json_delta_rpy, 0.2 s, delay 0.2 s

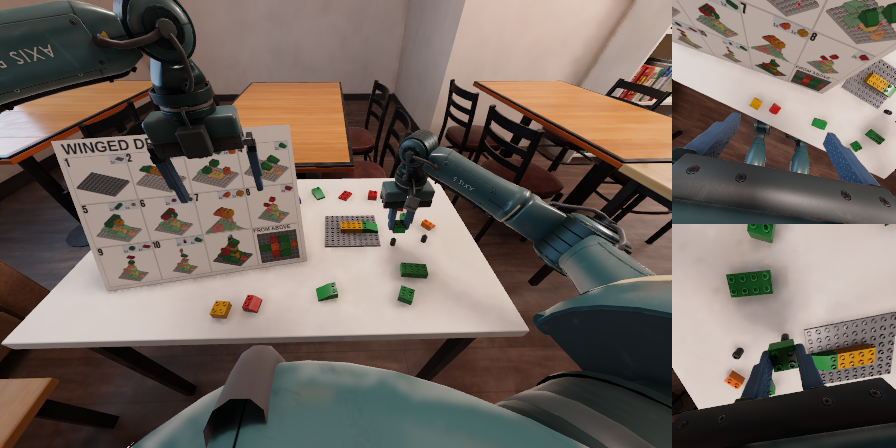R 484 -306 83, -1 0 -100, 24 97 0, 30. L 476 69 277, 0 0 -100, 0 -100 0, 110. Base. Head -16 44. Camera 109 -23 503, 70 -21 -69, -28 -96 0

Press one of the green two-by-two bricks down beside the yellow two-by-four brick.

{"right": {"position": {"x": 42.8, "y": 26.7, "z": -10.7}, "rotation": {"roll": -0.1, "pitch": 0.1, "yaw": -0.8}, "grip": 0.00}}
